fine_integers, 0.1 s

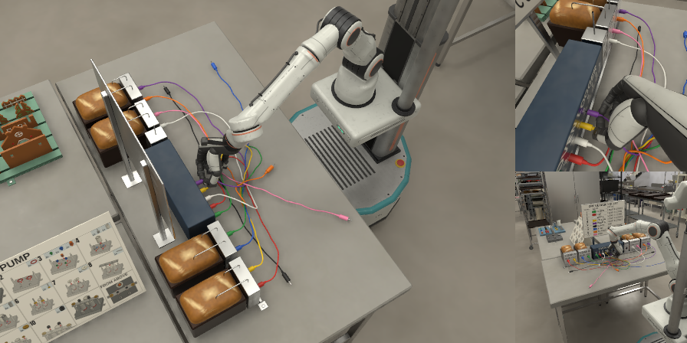R 769 134 42, 45 37 -81, -4 -90 -43, 0, tips 24 52 155, 26 79 158, 9 61 105, -14 57 94, -30 56 85. Base. Camera 1111 931 1583, -29 -42 -86, -86 51 4
76882,13450,4171,-26362,1975,-6180,0,2420,5181,15503,2607,7869,15757,886,6120,10493,-1419,5659,9375,-3018,5554,8476,0,0,0

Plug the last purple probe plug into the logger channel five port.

76889,13441,4174,-26363,1974,-6182,0,2420,5281,15403,2607,7569,15557,873,6141,10529,-1423,5660,9367,-2972,5558,8499,-4,-2,0
